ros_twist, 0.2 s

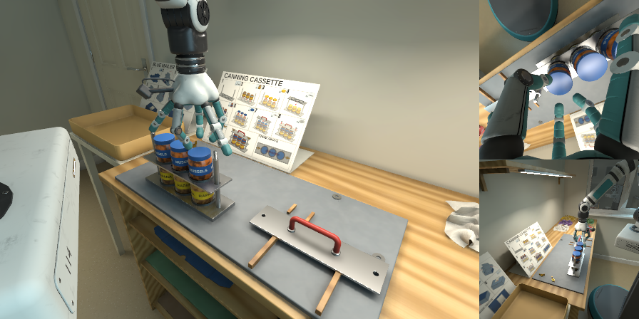R 398 255 1021, 0 0 -100, 89 45 0, 50, tips 0 -32 147, 112 -36 130, 20 27 146, -19 27 147, -112 -37 130. Base. Camera 227 -247 1252, 43 76 -48, 87 -49 -1

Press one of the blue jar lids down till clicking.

twist: {linear: {x: 0.006, y: 0.001, z: -0.013}, angular: {x: 0.00, y: 0.00, z: -0.03}}
gripper: {position: 0.029}
thumb: {thumb_x: 0.000, thumb_y: 0.034, thumb_z: 0.000}
index: {index_x: 0.000, index_y: 0.000, index_z: 0.000}
middle: {middle_x: -0.017, middle_y: -0.025, middle_z: 0.001}
ring: {ring_x: 0.019, ring_y: -0.030, ring_z: 0.001}
little: {little_x: 0.000, little_y: 0.000, little_z: 0.000}
cmd_vel: {linear: {x: 0.000, y: 0.000}, angular: {z: 0.00}}
